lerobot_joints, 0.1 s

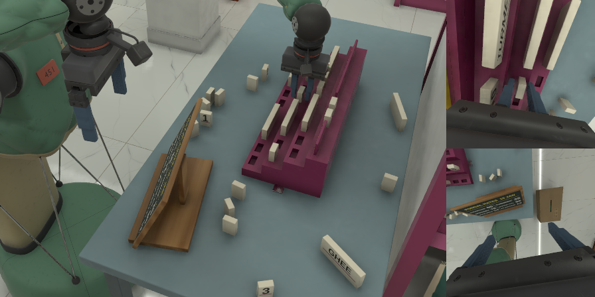R joints 0 121 32 123 -48 95 -136, 487 -371 361, 0 0 -100, 0 -100 0, 110. L joints 106 38 -102 102 -79 85 -35, 774 116 73, 0 0 -100, -99 14 0, 27. Torso joints 499. Base. Camera 813 -919 877, -16 69 -70, 97 24 0
{"right_j1.pos": -0.4, "right_j2.pos": 121.1, "right_j3.pos": 31.7, "right_j4.pos": 123.2, "right_j5.pos": -47.6, "right_j6.pos": 94.9, "right_j7.pos": -135.7, "right_grip.pos": 100, "left_j1.pos": 105.8, "left_j2.pos": 37.6, "left_j3.pos": -102.4, "left_j4.pos": 102.3, "left_j5.pos": -78.6, "left_j6.pos": 84.6, "left_j7.pos": -35.4, "left_grip.pos": 24, "t1.pos": 498.8, "forward.pos": 0.0, "left.pos": 0.0, "turn_left.pos": 0.0}

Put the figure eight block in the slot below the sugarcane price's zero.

{"right_j1.pos": -0.4, "right_j2.pos": 121.1, "right_j3.pos": 31.7, "right_j4.pos": 123.2, "right_j5.pos": -47.5, "right_j6.pos": 94.9, "right_j7.pos": -135.7, "right_grip.pos": 100, "left_j1.pos": 106.0, "left_j2.pos": 37.7, "left_j3.pos": -102.2, "left_j4.pos": 102.3, "left_j5.pos": -78.4, "left_j6.pos": 84.8, "left_j7.pos": -35.4, "left_grip.pos": 24, "t1.pos": 498.9, "forward.pos": 0.0, "left.pos": 0.1, "turn_left.pos": 0.0}
